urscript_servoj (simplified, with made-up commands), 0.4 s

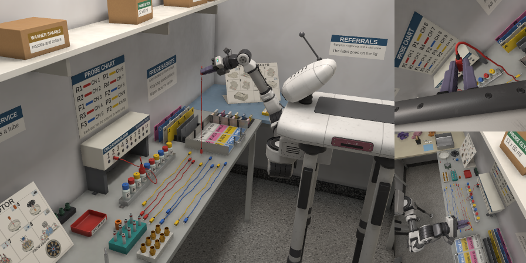R joints 80 96 -33 89 87 -81 -134, 719 -308 1357, 91 7 -41, -20 -79 -58, 11. Torso joints 600. Base. Camera 18 1495 1934, 34 -84 -43, -93 -38 0
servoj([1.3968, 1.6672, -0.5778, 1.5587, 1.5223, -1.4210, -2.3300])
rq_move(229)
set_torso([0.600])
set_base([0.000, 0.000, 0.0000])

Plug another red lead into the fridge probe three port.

rq_move(255)
set_base([0.000, 0.000, -0.0001])
